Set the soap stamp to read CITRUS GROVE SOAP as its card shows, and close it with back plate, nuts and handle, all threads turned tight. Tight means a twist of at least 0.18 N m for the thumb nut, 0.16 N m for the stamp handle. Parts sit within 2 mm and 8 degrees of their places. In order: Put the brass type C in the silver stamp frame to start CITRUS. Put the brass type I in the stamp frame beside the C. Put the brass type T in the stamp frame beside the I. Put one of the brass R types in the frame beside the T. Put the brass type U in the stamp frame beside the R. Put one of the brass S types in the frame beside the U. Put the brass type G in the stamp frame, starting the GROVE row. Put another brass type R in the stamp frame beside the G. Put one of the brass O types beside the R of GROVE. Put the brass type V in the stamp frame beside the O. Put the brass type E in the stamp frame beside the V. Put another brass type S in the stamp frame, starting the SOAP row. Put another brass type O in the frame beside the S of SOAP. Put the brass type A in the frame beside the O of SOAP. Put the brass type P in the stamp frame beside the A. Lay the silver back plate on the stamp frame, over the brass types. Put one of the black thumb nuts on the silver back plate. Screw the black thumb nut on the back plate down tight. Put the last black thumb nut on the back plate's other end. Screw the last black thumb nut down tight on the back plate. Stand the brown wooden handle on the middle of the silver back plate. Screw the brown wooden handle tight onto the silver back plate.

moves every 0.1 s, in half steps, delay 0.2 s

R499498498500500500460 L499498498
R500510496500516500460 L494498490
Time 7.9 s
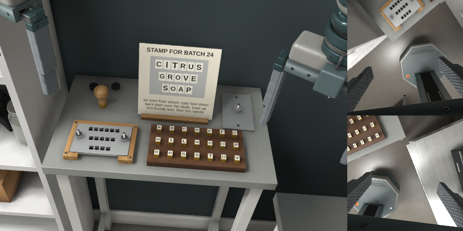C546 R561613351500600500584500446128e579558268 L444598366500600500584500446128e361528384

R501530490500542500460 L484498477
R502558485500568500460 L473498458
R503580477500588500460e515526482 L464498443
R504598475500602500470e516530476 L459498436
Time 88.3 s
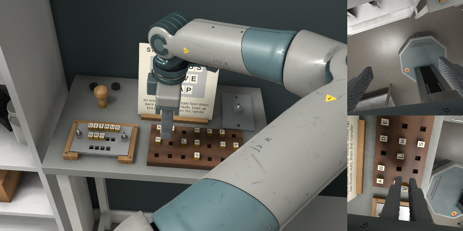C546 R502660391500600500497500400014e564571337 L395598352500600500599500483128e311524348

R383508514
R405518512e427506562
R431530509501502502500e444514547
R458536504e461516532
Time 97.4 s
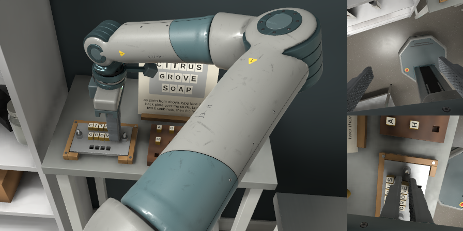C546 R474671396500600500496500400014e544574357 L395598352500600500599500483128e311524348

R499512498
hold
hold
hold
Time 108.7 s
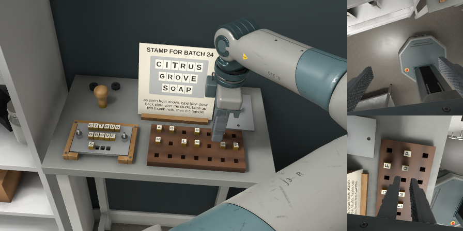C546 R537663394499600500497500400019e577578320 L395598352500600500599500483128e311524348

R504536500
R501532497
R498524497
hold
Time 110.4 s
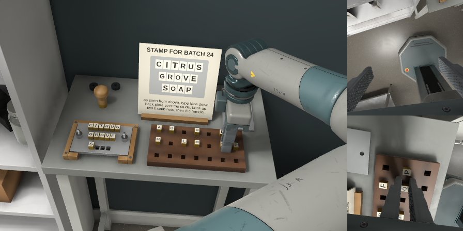C546 R542673394500600500497500400014e577582320 L395598352500600500599500483128e311524348

R499468498
R495450499
R485442498
R463444496e488470512
R436454494
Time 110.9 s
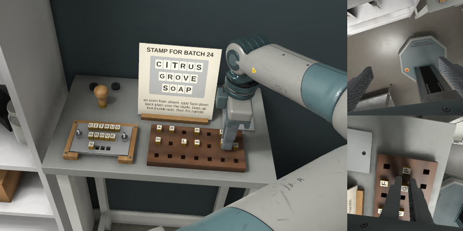C546 R542669394500600500497500400014e578581319 L395598352500600500599500483128e311524348

R407466492
R387480490
R376488490e459478560
R372494488e453476563
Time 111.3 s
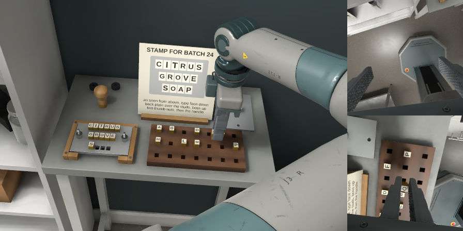C546 R531661393500600500497500400014e574575324 L395598352500600500599500483128e311524348

R370496489
R370498489
R370498489
R372498488
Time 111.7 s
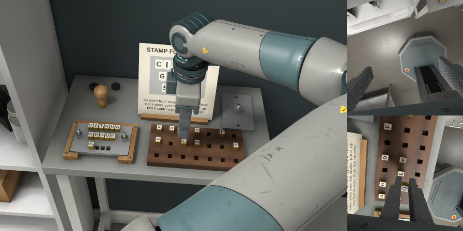C546 R512660392500600500497500400014e568572332 L395598352500600500599500483128e311524349

R372498488e426484572
R372500488e420486573
R376504487e418488570
R386510489e419496564
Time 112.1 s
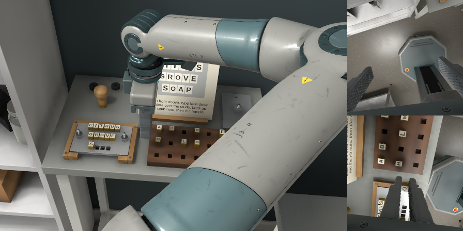C546 R490660391500600500497500400014e557570344 L395598352500600500599500483128e311524348

R406520491
R433530493
R460536496
R481536495
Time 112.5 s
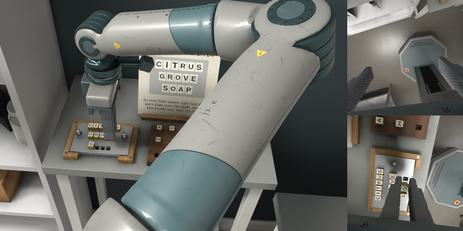C546 R471662389501600500497500400014e544568355 L395598352500600500599500483128e311524348

R493528497
R499516498
hold
hold
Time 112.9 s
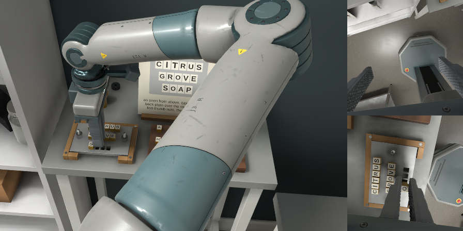C546 R466668389500600500497500400014e540572359 L395598352500600500599500483128e311524348

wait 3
R502498496
hold
R503500498
hold
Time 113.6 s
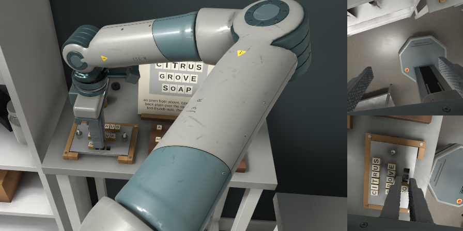C546 R466669389500600500497500400014e540572359 L395598352500600500599500483128e311524348

hold
R501498497
hold
hold
R499500498
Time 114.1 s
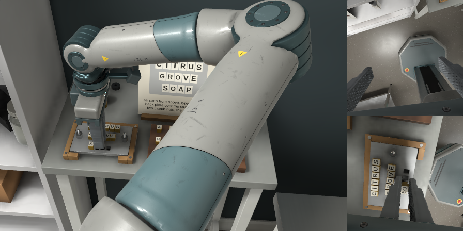C546 R466669389500600500497500400014e540572359 L395598352500600500599500483128e311524348

R497504499
R497512499500498500500
R499516498
R501518497
R502516499
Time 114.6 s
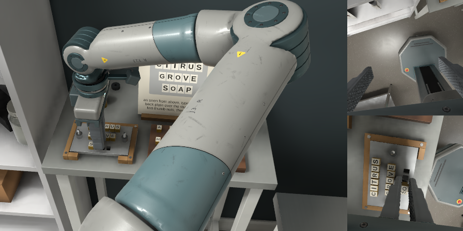C546 R466671389500600500497500400014e540573359 L395598352500600500599500483128e311524348

R501510497
hold
hold
hold
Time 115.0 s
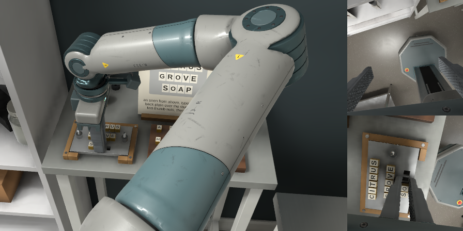C546 R466673389500600500498500400014e539575360 L395598352500600500599500483128e311524348

R499500498500500500510
R499500498500500500505
hold
R502498499
R502494499
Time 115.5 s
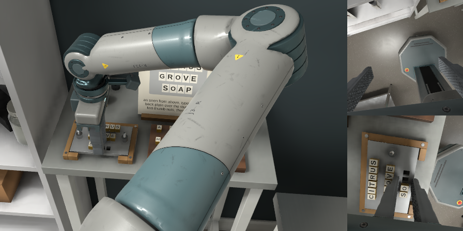C546 R465673389500600500498500400024e539575360 L395598352500600500599500483128e311524348

R501476497
R502456499
R508446502
R520446507e515468482
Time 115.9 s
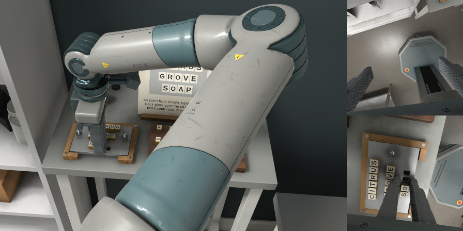C546 R466673389500600500498500400019e539575360 L395598352500600500599500483128e311524348

R542456517
R566466528
R587478537
R599488541
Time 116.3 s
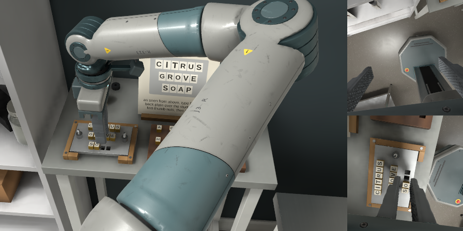C546 R468664390500600500498500400019e542570357 L395598352500600500599500483128e311524348

R605494544
R605500544e546512463
R599508541
R587516537
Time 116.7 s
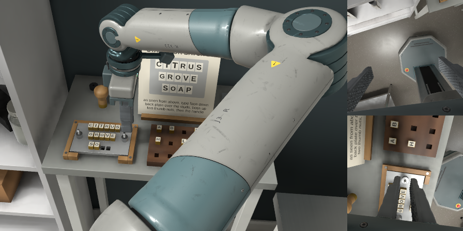C546 R486661398499600499498499400019e553572349 L395598352500600500599500483128e311524348

R565526527
R543534518
R522538510502502499500
R509540504
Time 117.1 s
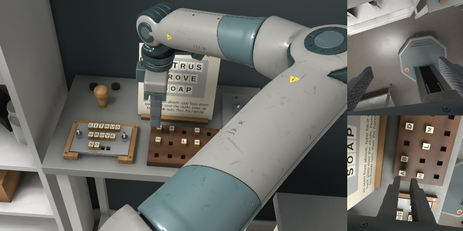C546 R499664404499600499498499400019e557574346 L395598352500600500599500483128e311524348

R502536499
R501528497
R501518497
R501508497
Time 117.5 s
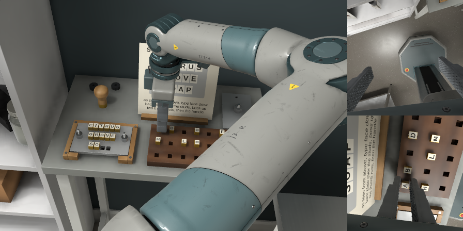C546 R502671405500600500497500400019e558579346 L395598352500600500599500483128e311524348

hold
hold
hold
hold
R497498499
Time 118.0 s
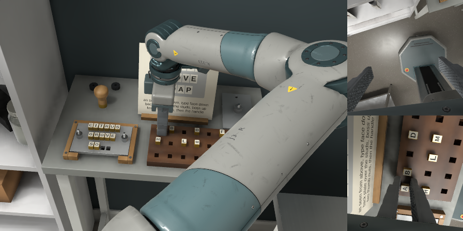C546 R502673405500600500497500400019e558579346 L395598352500600500599500483128e311524348

hold
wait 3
R498496497500500500488
hold
R499496498
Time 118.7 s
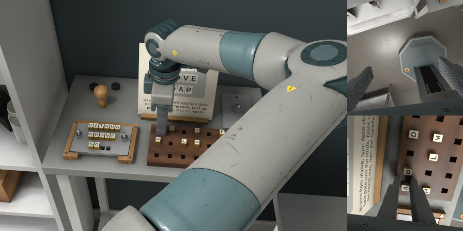C546 R502673405500600500497500400015e558579346 L395598352500600500599500483128e311524348

hold
R500488500
R499468498
R496452498
R491444493
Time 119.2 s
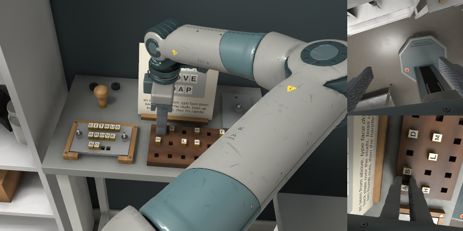C546 R502672405500600499497499400014e558579346 L395598352500600500599500483128e311524348

R475448485e491470501
R452454475e482466508
R430466465
R413478456
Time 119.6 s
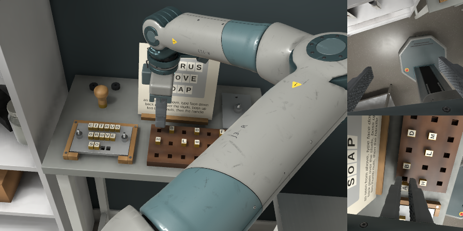C546 R500665405500600500497500400014e558575345 L395598352500600500599500483128e311524348

R405488450
R401496447
R405502450
R411510453e450492537
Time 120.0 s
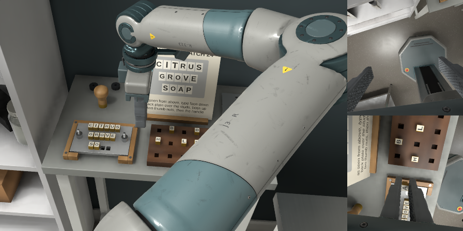C546 R487660398500600500497500400014e553570349 L395598352500600500599500483128e311524348

R428520461
R449528472
R469534483
R485536490
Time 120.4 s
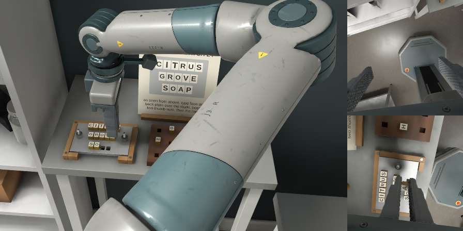C546 R472662391500600500497500400014e545569355 L395598352500600500599500483128e311524348

R494530494
R501516497
hold
R501500497
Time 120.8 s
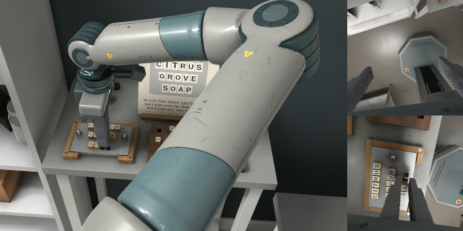C546 R468668389500600500497500400014e542572358 L395598352500600500599500483128e311524348

hold
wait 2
R502500499500498500500
R503500498
hold
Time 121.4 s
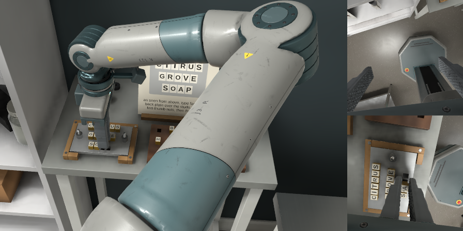C546 R468669389500600500497500400014e542572358 L395598352500600500599500483128e311524348

hold
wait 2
R500502500
R500506500
R499512498
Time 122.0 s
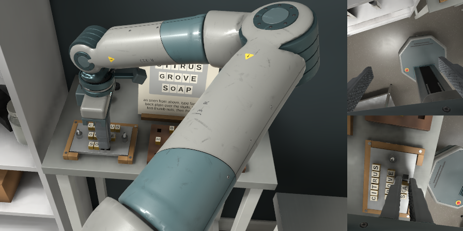C546 R469669389500600500498500400014e542573358 L395598352500600500599500483128e311524348

R499516498
R499518498
R499516498
R499510498
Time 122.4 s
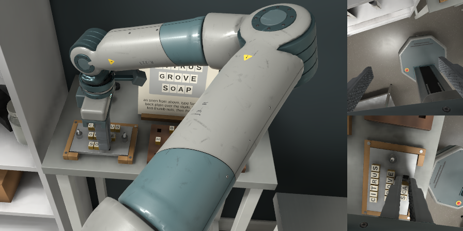C546 R469671389500600500498500400014e542574358 L395598352500600500599500483128e311524348

hold
hold
R502500499
hold
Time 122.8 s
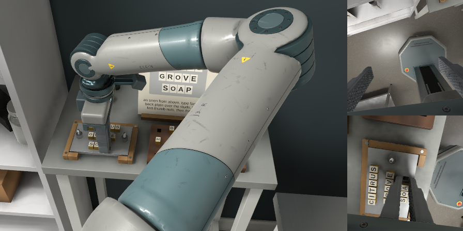C546 R468673389500600500498500400014e542575359 L395598352500600500599500483128e311524348

hold
R502498499502500499510
R502498499502500499505
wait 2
R499488498
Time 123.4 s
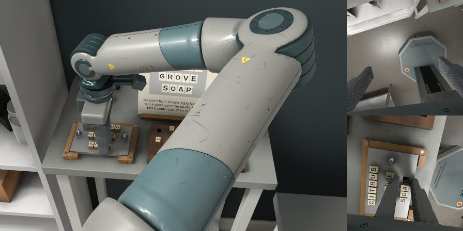C546 R469673389500600500498500400019e542575359 L395598352500600500599500483128e311524348

R498466497
R505450497e505468488
R517442497
R541448499
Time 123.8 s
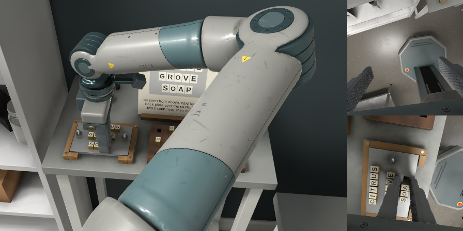C546 R469672389500600500498500400019e542574358 L395598352500600500599500483128e311524348

R571458502
R600472504
R620484506
R631492506e580512427
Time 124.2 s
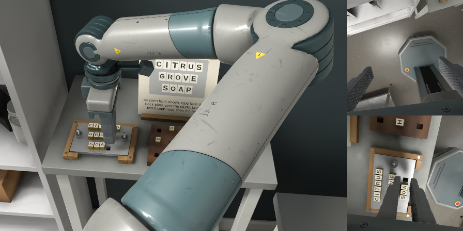C546 R474663389500600501498501400019e547569353 L395598352500600500599500483128e311524348

R636496505e574512426
R636498505e568514427
R634498506e565518426
R634500506e557520431
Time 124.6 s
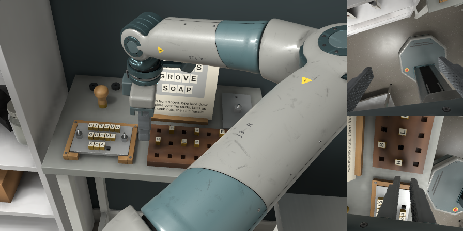C546 R495661391500600500498500400019e561571341 L395598352500600500599500483128e311524348

R634498506e548520436
R634498506e543520439
R635498504e538518443
R629504505
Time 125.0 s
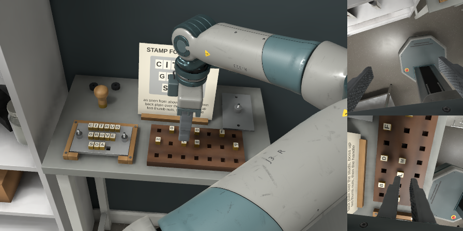C546 R518661392499600500498500400019e571574328 L395598352500600500599500483128e311524348

R619510504
R597520503499502498500
R569532503
R540538502
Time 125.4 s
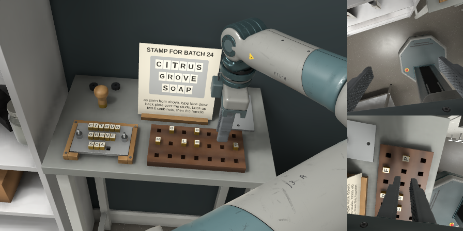C546 R542662393499600500498500400019e578578317 L395598352500600500599500483128e311524348

R519542500
R506536499502500499500
R501532497
R498522497
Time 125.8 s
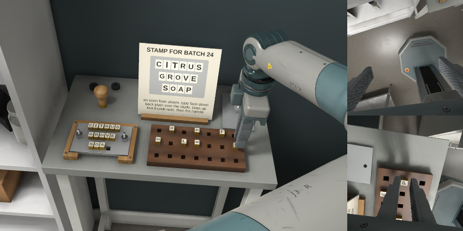C546 R550668394500600499497499400019e579581316 L395598352500600500599500483128e311524348

hold
hold
hold
R497498499
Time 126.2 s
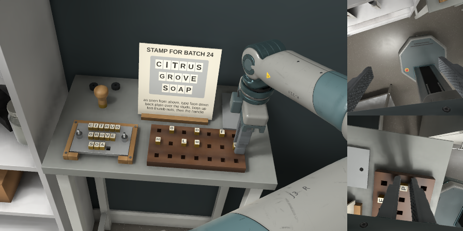C546 R550673394500600500497500400019e579583316 L395598352500600500599500483128e311524348

hold
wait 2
R499498498500500500489
hold
hold
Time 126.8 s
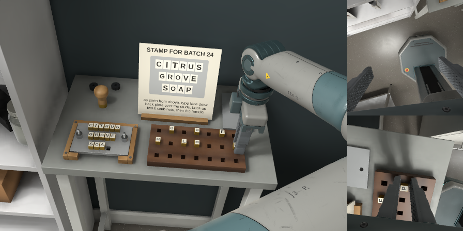C546 R550673394500600500497500400016e579583317 L395598352500600500599500483128e311524348

hold
R499486498
R499468498e497482502
R493450497
R484440496
R462444495
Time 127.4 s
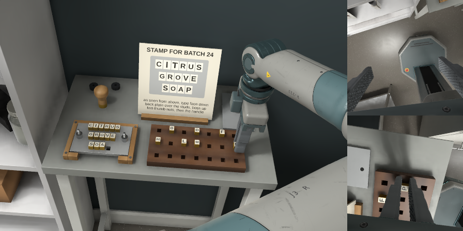C546 R550672394500600500497500400014e579583316 L395598352500600500599500483128e311524348

R434452495
R405466493
R385480491e471476545
R374490491e464476556
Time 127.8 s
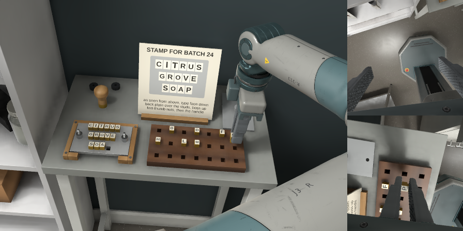C546 R543662393500600500497500400014e578577318 L395598352500600500599500483128e311524349

R368494490e460478561
R367496488e454482567
R369498487e449486570
R370498489e444484570
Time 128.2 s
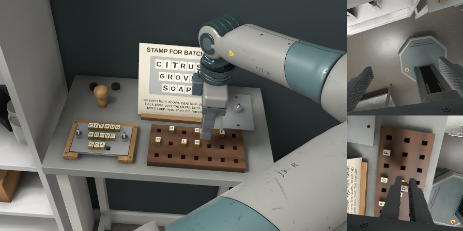C546 R525660392500600500497500400014e573574325 L395598352500600500599500483128e311524349

R368498490e437486575
R368498490e431484576
R368498490e426482574
R375502488
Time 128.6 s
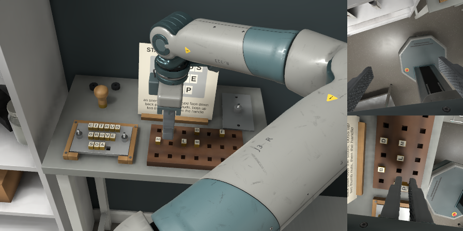C546 R500660391500600500497500400014e561570340 L395598352500600500599500483128e311524348

R384508490
R404518492
R430530492
R459538494
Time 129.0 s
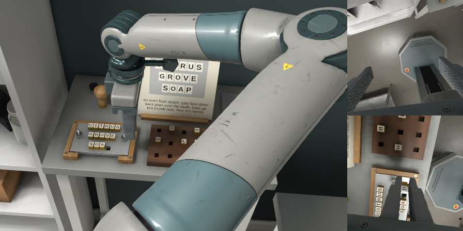C546 R482661390500600500497500400014e552568349 L395598352500600500599500483128e311524348

R481538495
R493530497
hold
hold
